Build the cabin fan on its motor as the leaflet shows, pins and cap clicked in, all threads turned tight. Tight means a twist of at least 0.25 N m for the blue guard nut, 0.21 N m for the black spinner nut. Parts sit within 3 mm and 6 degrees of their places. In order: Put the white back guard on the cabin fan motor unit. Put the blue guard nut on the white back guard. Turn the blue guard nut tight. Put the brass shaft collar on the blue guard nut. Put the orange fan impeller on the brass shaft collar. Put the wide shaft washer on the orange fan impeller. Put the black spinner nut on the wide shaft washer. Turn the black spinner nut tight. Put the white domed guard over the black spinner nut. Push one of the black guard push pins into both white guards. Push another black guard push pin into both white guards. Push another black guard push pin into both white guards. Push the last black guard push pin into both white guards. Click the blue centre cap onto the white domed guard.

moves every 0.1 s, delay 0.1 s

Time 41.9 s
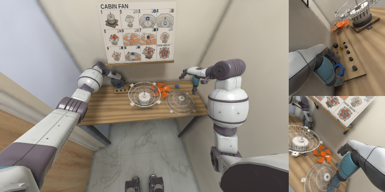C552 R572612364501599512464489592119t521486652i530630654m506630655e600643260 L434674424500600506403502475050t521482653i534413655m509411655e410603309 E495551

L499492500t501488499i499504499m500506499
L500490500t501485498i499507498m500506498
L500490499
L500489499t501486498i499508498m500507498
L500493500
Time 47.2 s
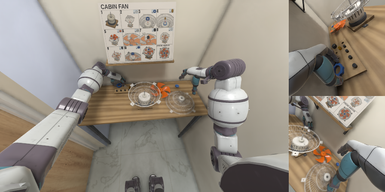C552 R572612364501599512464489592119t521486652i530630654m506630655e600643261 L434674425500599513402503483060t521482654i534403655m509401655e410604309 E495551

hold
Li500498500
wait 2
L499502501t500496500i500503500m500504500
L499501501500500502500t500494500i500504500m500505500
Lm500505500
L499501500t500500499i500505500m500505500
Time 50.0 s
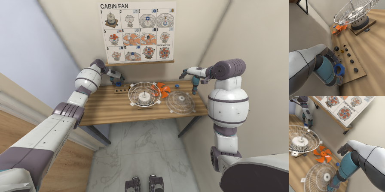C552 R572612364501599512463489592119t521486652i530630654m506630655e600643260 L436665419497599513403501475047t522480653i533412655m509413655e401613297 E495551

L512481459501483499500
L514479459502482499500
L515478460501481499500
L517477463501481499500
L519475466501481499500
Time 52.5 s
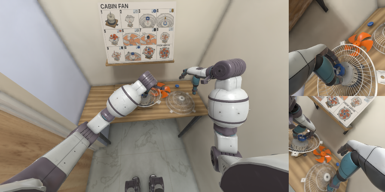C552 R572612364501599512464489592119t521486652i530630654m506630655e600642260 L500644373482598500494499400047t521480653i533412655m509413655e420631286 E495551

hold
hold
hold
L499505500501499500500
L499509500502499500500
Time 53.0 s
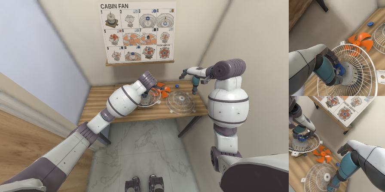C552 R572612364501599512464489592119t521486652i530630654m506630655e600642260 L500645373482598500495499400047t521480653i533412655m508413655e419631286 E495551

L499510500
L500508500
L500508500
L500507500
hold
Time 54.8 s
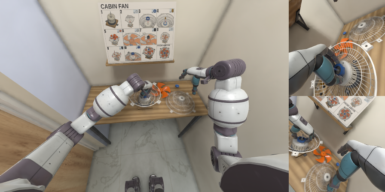C552 R572612364501599512463489592119t521486652i530630654m506630655e600643260 L501649373487598513430500429047t522480654i533413655m508414654e398623285 E495551

L499501499499533499500
L499501500498520499500
L500501501498507499500
hold
L500501500
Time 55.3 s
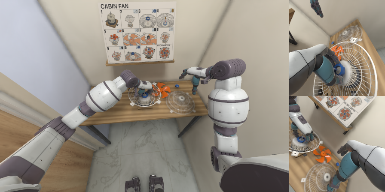C552 R572612364501599512464489592119t521486652i530630654m506630655e600643260 L501649373493599515411501454047t521480654i533413655m509413654e393617287 E495551

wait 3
Lt499490499i499505499m500504500
Lt500497500i500502500m500501500
Lt500501500i500499500m500499500
hold
Lt500501500i500499500m500499500
Li500499500m500499500
Lt500503500i500497500m500497500
Lt500506500i500491500m500490500
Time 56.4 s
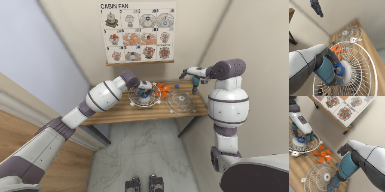C552 R572612364501599512463489592119t521486652i530630654m506630655e600643260 L501649373492599515411500454052t521483654i534410655m509411654e393617287 E495551

Li500489500m500489500
Lt500502499
Lt500499499
Lt500497500i500499500
L501500499500499499500
L504501494496494498500
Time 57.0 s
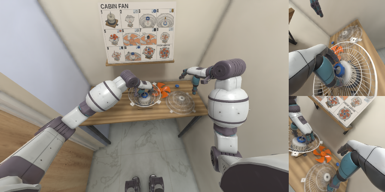C552 R572612364501599512463489592119t521486652i530630654m506630655e600642260 L501649373493599515412501453065t521485653i534400655m509400654e393617287 E495551

L508501489492488496500t500499500
L510501486490486495500
L511501489491486495500
L517501505495490497500
L520501520498495499500
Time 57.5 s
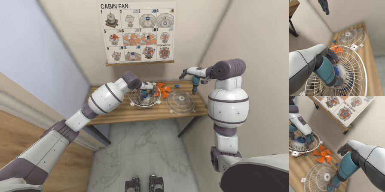C552 R572612364501599512463489592119t521486652i530630654m506630655e601643261 L507650369499600500424499435064t521484653i534399655m509400654e400623286 E495551

L507500517499497500500
L489500506500498500500
L478500505501498500500
L476500510501498500500t494497499
L481500517501498500500t493496499
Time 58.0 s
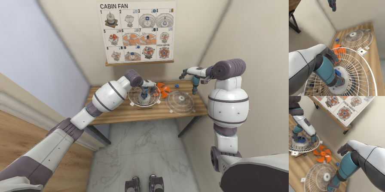C552 R572612364501599512463489592119t521486652i530630654m506630655e600643261 L504650374499600499428498431068t526488654i534399655m509400654e399622287 E495551

L489500521501498500500t493493499
L497500523500498500500t495492500e503492510
L500500520500498500500t497490500
L488499503501498500500t501490500
L474500485501498500500t503492500
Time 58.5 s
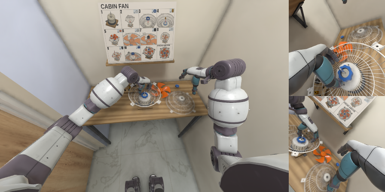C552 R572612364501599512464490593119t521486652i530630654m506630655e600643260 L498650382499600499431499428063t517483653i534399655m509400654e398619289 E495551

L466500475501498500500t504497500
L470500475500498500500t503503500
L490500486500497500500t503504500
L512501497499498500500t501504500i500505499
L523501497499499500500i501506499
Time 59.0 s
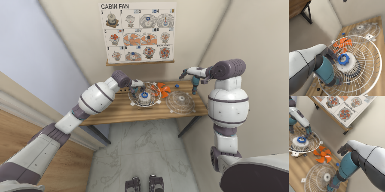C552 R572612364501599512463489592119t521486652i530630654m506630655e601643260 L490650374500600500435500424065t521483653i532396655m509400654e390621281 E495551

L525501491499499501500i502506499
L523500484500498501500i502507500
L521500481500498500500i502508500
L517500480i501508500
L514501480500499500500m500505500
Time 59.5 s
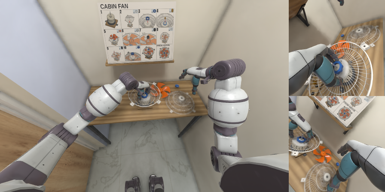C552 R572612364501599512463489593119t521486652i530630654m506630655e600643260 L500650369499600500438499422066t521484653i535401654m509394655e396625281 E495551

L508501479500498500500i499499500m500509499
L503501482499498500500i499497500m500511499
L506501501499498501500i499496500m500512499
L513501524500497501500m499512499
L518500537500497500500
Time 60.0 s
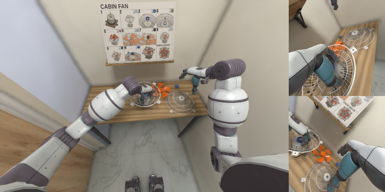C552 R572612365501599512463489592119t521486652i530630654m506630655e600643261 L505650364499600500440499420062t521484653i534401654m510401654e401627282 E495551

L517501536499497500500m499502500
L504500520500497500500m500496500
L488499502501498500500m500495500
L478500499501498500500
L476500505501498500500t495497500
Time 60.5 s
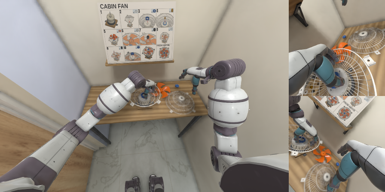C552 R572612364501599512463489592119t521486652i530630654m506630655e600643261 L505650374499600499445499416066t525487653i534400654m509401654e404626286 E495551

L479500513501498500500t494496500
L485501519500498500500t494494500e493493504
L492501521500498500500t495492500
L495500519500498500500t498490500
L488500501500498500500t501490500
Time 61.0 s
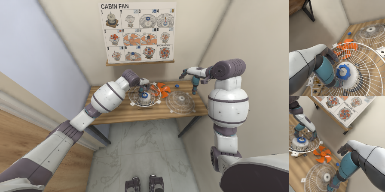C552 R572612364501599512464489593119t521486652i530630654m506630655e600643260 L498650382499600499449499414066t516486653i534400654m509400654e402623287 E495551

L479500480501498500500t503492500
L474500468501497500500t504499500
L477499469500497500500t503503500
L494500485499498500500t502505500
L513502500499498500500
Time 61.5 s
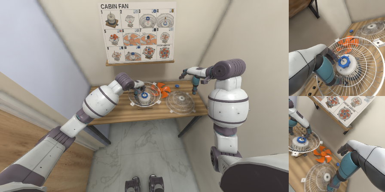C552 R572612365501599512463489592119t521486652i530630654m506630655e601643261 L488650371500600500453500412063t521482653i533395654m509400654e392625277 E495551

L523501502499498501500i501505500
L526501497499499501500i502505500
L526501490500499500500
L526501486500499500500i502508500
L522500485500499500500
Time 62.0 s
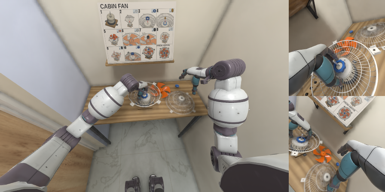C552 R572612364501599512464490593119t521486652i530630654m506630655e600643260 L498650370500600500457500410066t521484653i534397654m509397654e401629279 E495551

L519500484499498500500i500506501
L513501481499498501500i499499501m501508500e505505497
L508501482500498501500i499497500m500511499
L506500503500498500500m499512499
L507501526499497500500m498512499
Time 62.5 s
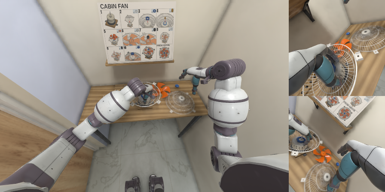C552 R572612364501599512463489592119t521486652i530630654m506630655e600643261 L506650364500600500461500408064t521484653i534401655m510399654e405631279 E495551

L508500540499497500500i500499500m499508499
L509501539500497500500m499502500
L499500520m500496500
L488499500501498500500m500494501
L478499495501497500500t497496500
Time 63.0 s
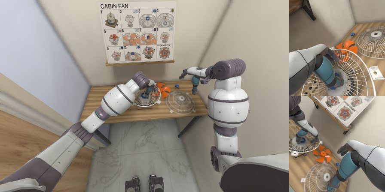C552 R572612364501599512464490593119t521486652i530630654m506630655e600642260 L508650376499600499465498406065t525487653i534400655m509403654e410629284 E495551

L475500500501497500500t495497500
L477501508500498500500t494496500e485495498
L481501514500498500500t494494500
L487500519500498500500t495492500
L490500517500498500500t498491499
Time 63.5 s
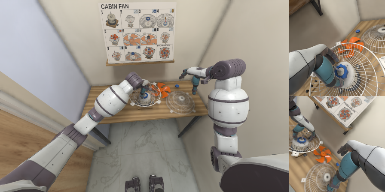C552 R572612364501599512463489592119t521486652i530630654m506630655e601643260 L497650379500600499470499405069t519489653i534400655m509400655e405628283 E495551

L488500498500498500500t501490500
L484500476500498500500
L483500463500497500500t503499500
L486500465500497501500t503503500
L498500484500498501500t502504500
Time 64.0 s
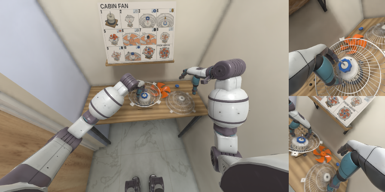C552 R572612364501599512463489592119t521486652i530630654m506630655e600643260 L489650371500600499474499403060t520480653i534399655m509400655e397630274 E495551

L512501502499498500500t501503500
L522501507499498500500i501505500
L526501503i502505500
L528501496500499500500i502506500e519503509
L528500492500498500500i501508500
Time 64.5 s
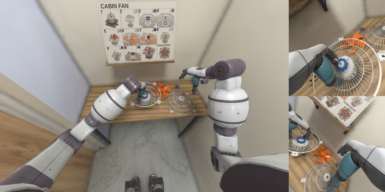C552 R572612364501599512464490593119t521486652i530630654m506630655e600642260 L496650370500600499479499402065t521484653i533396655m509400655e405632277 E495551

L524500491
L521500490500499500500i500506499m501505499
L513501492i499500500m501509499
Li500497500m500510498
Lm499511498
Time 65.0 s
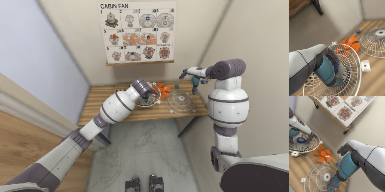C552 R572612364501599512464489593119t521486652i530630654m506630655e600642260 L506650367500600500481500402065t521484653i534402654m510394655e411634278 E495551

L500500499m499511498
Li500499500m499512498
L500500498m499513498
L503500491499498500500
L506500485499497500500m498513498
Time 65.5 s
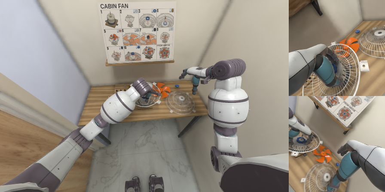C552 R572612364501599512464489593119t521486652i530630654m506630655e600642260 L507650366500600500481500402065t521484653i534400654m510396655e412634278 E495551

L503500487m498514498
L499500494m497514498
L497500499500498501500
Lt501501500m497508498
Lt501502500m497505498
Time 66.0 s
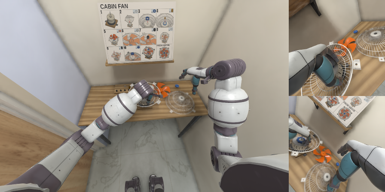C552 R572612364501599512464489592119t521486652i530630654m506630655e600642260 L509650362500600499482499402060t520483653i534400654m510405654e413635277 E495551

hold
Lm497502499
hold
Lt502503500m497501499
Lt502503501m496500500
L495500504m496500500
L495500519m496499500
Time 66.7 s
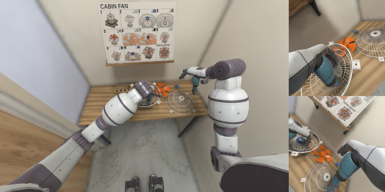C552 R572612364501599512464489592119t521486652i530630654m506630655e600643260 L509650362500600498482498402062t521484653i534400654m509403654e413635278 E495551

L495500535
L495500543501497501500m497499500e509488520
L498500539501497500500t499499500m500498500e509489519
L494500518501497500500t499498499m503498500
L489500497501497500500m503498500
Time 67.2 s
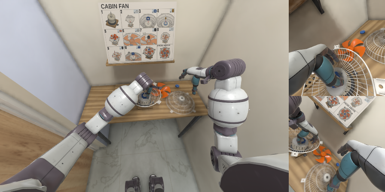C552 R572612364501599512464490593119t521486652i530630654m506630655e600642260 L506651378499600499486498401066t526487654i534400654m507401654e417631285 E495551

L481500491501497500500t496495499
L476500495501497500500t494496499
L476500503500497500500t494496500
L478500510500498500500t494494500
L482501516500498500500t495493500
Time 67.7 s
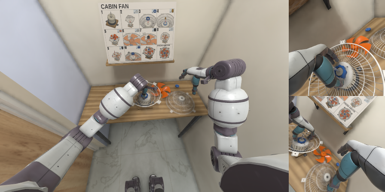C552 R572612364501599512463489592119t521486652i530630654m506630655e601643261 L497650377500600499491499400068t520489653i534400654m509400654e410632281 E495551

L487501515500497500500t498492500
L490500495t501492500
L490500473500498501500e485505483
L491501460501497501500t503499500e483508477
L494499463501497500500t503503500e488508479
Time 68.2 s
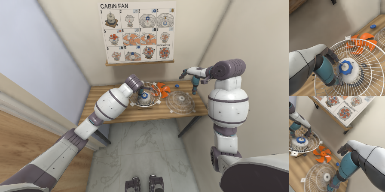C552 R572612364501599512463489592119t521486652i530630654m506630655e600643260 L490651368500600500497500400061t520481653i534399654m509400654e405633275 E495551

L502501483499497500500e500505493
L511500505499498500500t501503500
L520501512499498500500i501505500
L525501508499498501500
L528500503499498501500i501505500
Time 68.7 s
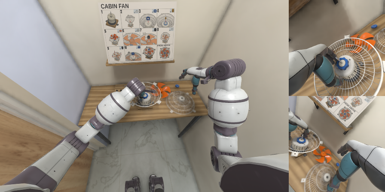C552 R572612364501599512464490593119t521486652i530630654m506630655e600642260 L495651369499600499502499400066t521484653i533396654m509400654e410635276 E495551

L529500499500499500500i501507500
L527500496500499500500i501508500
L525500493500498500500i501506500
L521500489500498500500i500501500m502508500
L517500488500498500500i499498500m501511499
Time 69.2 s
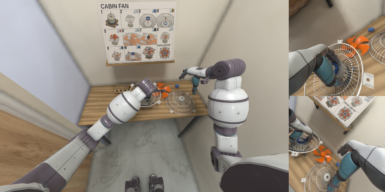C552 R572612364501599512464490593119t521486652i530630654m506630655e600642260 L508651367499600499507500400067t521484653i534403655m510390655e421637278 E495551

L507500505500498500500i499497500m501515499e507497506
L495500526500497500500m499515498e504491514
L489499539500497500500m499511498e504488518
L489501538500497500500i500499500m499501500e504490516
L490499517500497500500m500495501
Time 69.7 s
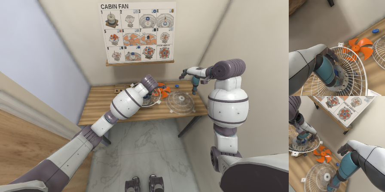C552 R572612364501599512464489593119t521486652i530630654m506630655e600643260 L506651380499600499512499401066t523489653i533400655m509405654e425633285 E495551

L489499494m500494501
L484499487501498500500t497494500
L479500489501497500500t496496500m500498500
L476501496500497500500t494495500
L476501503500498500500
